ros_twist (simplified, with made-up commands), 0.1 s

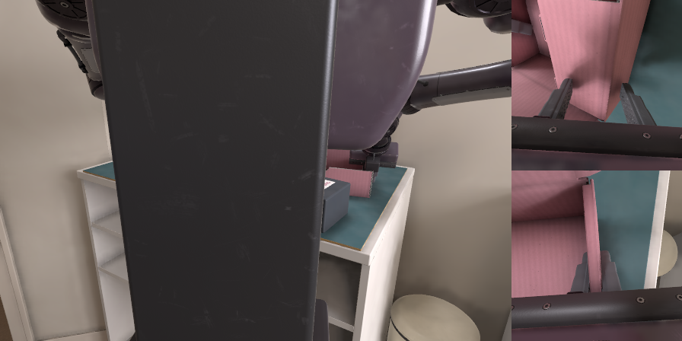R 567 -221 36, 55 -7 -83, -13 -99 0, 9. L 603 -9 92, 28 -56 -78, 21 83 -51, 60. Base. Camera -334 -56 343, 94 15 -32, 16 -99 1

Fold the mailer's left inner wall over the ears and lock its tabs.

right_twist: {linear: {x: 0.000, y: 0.000, z: 0.000}, angular: {x: 0.00, y: 0.00, z: 0.00}}
right_gripper: {position: 0.006}
left_twist: {linear: {x: -0.011, y: -0.013, z: -0.030}, angular: {x: 0.60, y: -0.25, z: 0.20}}
left_gripper: {position: 0.058}
cmd_vel: {linear: {x: 0.000, y: 0.000}, angular: {z: 0.00}}
